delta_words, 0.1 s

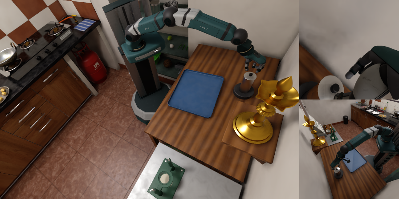R 435 749 639, 1 100 -1, 87 -1 -49, 22, tips 15 21 124, 15 71 126, 7 44 65. Base. Camera 963, -17 81 56, 98 20 0

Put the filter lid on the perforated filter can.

R left 18 up 39 away 10 tipaway 0 open 19t500488500i500514499m499499507 B500500500
